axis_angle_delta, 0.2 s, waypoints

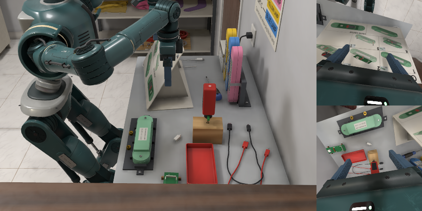R 433 -211 1057, 0 0 -100, 1 100 0, 110. L 371 190 1027, 0 0 -100, 0 100 0, 110. Base. Camera 468 -1212 1638, -6 81 -58, 100 5 -3

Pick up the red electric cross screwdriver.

right position: 1.9 0.0 0.2; rotation: 0.00 0.00 -1.00 11.1; gripper: 7.1
left position: 0.0 0.0 0.0
base: 0.0 0.0 0.0
